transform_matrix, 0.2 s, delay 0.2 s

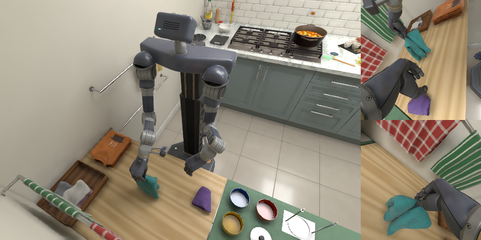R 558 4 976, 11 -1 -99, 99 -1 11, 0, tips 15 42 125, 26 52 126, 1 50 127, -13 47 121, -28 49 109. L 379 219 953, 0 0 -100, -65 76 0, 27, tips 15 -26 124, 21 -68 125, 4 -68 125, -12 -68 122, -28 -71 109. Base. Camera 813 411 1899, -58 -33 -75, -44 90 -6
right matrix: 0.008 0.994 0.108 0.558 1.000 -0.008 -0.007 0.004 -0.006 0.108 -0.994 0.976; gripper: 0.000; thumb: 0.015 0.042 0.125; index: 0.026 0.052 0.126; middle: 0.001 0.050 0.127; ring: -0.013 0.047 0.121; little: -0.028 0.049 0.109
left matrix: -0.763 -0.647 -0.001 0.379 -0.647 0.763 -0.005 0.219 0.004 -0.003 -1.000 0.953; gripper: 0.027; thumb: 0.015 -0.026 0.124; index: 0.021 -0.068 0.125; middle: 0.004 -0.068 0.125; ring: -0.012 -0.068 0.122; little: -0.028 -0.071 0.109
base: 0.000 0.000 0.000

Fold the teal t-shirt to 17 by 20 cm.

right matrix: 0.002 0.985 0.171 0.577 1.000 -0.002 0.001 0.005 0.001 0.171 -0.985 0.993; thumb: 0.018 0.074 0.111; index: 0.019 0.034 0.118; middle: 0.005 0.039 0.121; ring: -0.013 0.047 0.122
left matrix: -0.763 -0.647 -0.002 0.379 -0.647 0.763 -0.005 0.219 0.004 -0.003 -1.000 0.953; index: 0.021 -0.069 0.125; middle: 0.004 -0.069 0.125
